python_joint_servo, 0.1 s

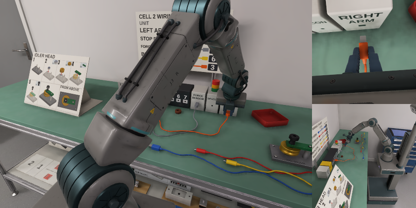R joints 31 40 7 93 12 24 -33, 653 -255 47, 42 -3 -90, -6 -100 1, 16. Torso joints 481. Base. Camera -127 -187 468, 84 30 -46, 32 -95 -2
arm.servo_j([0.546, 0.702, 0.122, 1.616, 0.203, 0.426, -0.578])
arm.gripper.move(0.016)
torso.move(0.481)
base.move(0.000, 0.000, 0.000)

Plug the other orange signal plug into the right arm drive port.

arm.servo_j([0.542, 0.709, 0.118, 1.602, 0.202, 0.432, -0.574])
arm.gripper.move(0.000)
